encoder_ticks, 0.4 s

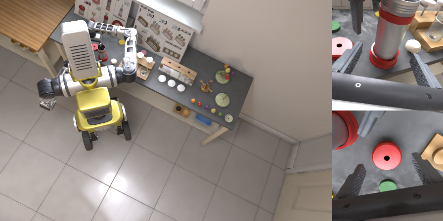R joints 77 20 -94 78 -101 79 -100, 489 -72 49, 0 0 -100, 35 94 0, 83. L joints 5 17 -38 109 -124 43 -42, 377 -71 66, 33 -87 -36, -94 -35 0, 86. Torso joints 391. Base. Camera -593 -64 1734, 26 -21 -94, -28 -95 14
2919,2275,978,2934,901,2947,910,83,2105,2236,1619,3289,639,2539,1571,86,391,0,0,2048

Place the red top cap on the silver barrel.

2885,2262,963,2902,880,2911,900,68,2105,2236,1619,3289,640,2539,1571,86,391,0,0,2048
